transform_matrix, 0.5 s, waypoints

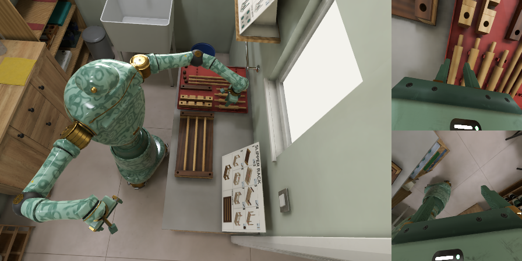R 404 -423 310, 0 0 -100, 0 -100 0, 110. L 526 475 74, -20 -11 -97, -47 88 0, 33. Base. Camera 718 -326 1297, -19 38 -90, 86 51 3
right matrix: 1.000 0.001 -0.001 0.404 0.001 -1.000 -0.001 -0.423 -0.001 0.001 -1.000 0.310; gripper: 0.110
left matrix: -0.859 -0.471 -0.200 0.526 -0.459 0.882 -0.105 0.475 0.226 0.002 -0.974 0.074; gripper: 0.033
base: 0.000 0.000 0.000

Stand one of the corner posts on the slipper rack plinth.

right matrix: 1.000 0.001 0.000 0.403 0.001 -1.000 -0.001 -0.423 0.000 0.001 -1.000 0.310
left matrix: -0.865 -0.463 -0.196 0.525 -0.451 0.887 -0.105 0.475 0.222 -0.002 -0.975 0.024
